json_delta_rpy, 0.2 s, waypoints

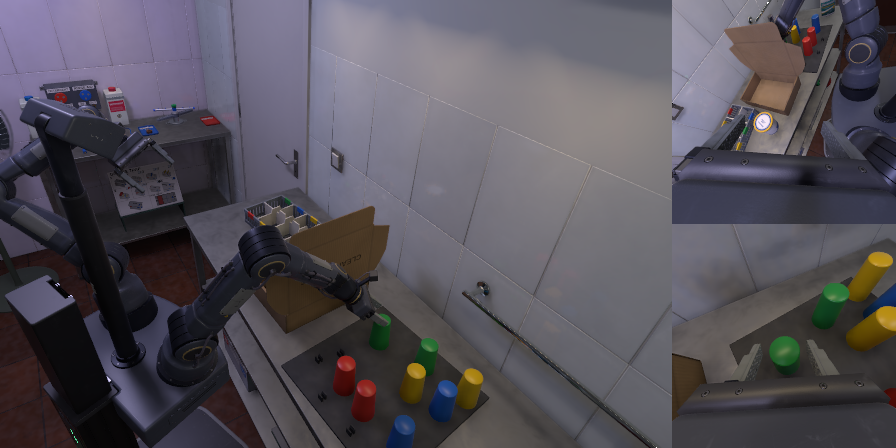R 506 -492 1043, 52 -48 -71, -68 -74 0, 64. L 256 175 1370, 32 -68 -66, -92 -5 -40, 110. Base. Camera -325 -883 1982, 68 47 -57, 60 -80 6

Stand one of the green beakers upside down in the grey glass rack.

{"right": {"position": {"x": 6.0, "y": -8.0, "z": -35.0}, "rotation": {"roll": -0.7, "pitch": -0.2, "yaw": 0.5}}, "left": {"position": {"x": 0.7, "y": 0.0, "z": 0.7}}, "base": {"forward": 0.1, "left": 0.1, "turn_left": 0.0}}
